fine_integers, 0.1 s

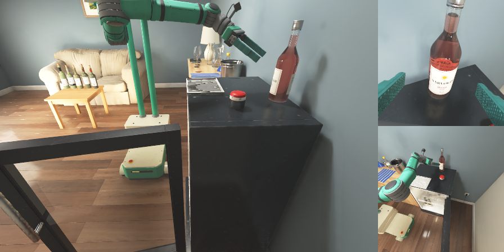R 476 716 1172, 44 72 -53, 86 -52 0, 126. Camera 1239 405 1298, -86 1 -52, 2 100 -1
47595,71639,117240,-20898,-11816,-11512,12573

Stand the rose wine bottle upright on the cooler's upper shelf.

49514,74371,115824,-20907,-11816,-11513,12173
